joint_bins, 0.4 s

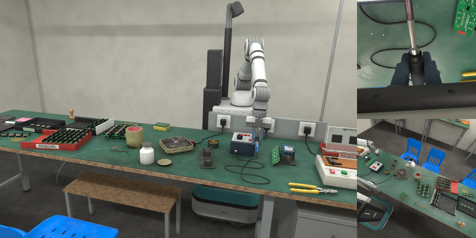R joints 81 47 82 -3 39 11, 157 -668 110, 0 -21 -98, 100 0 0, 19. Torso joints 466. Base. Camera 101 -1837 569, -25 92 -30, 96 27 0

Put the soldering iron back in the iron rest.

158 135 112 143 136 70 1 128 128 128 128
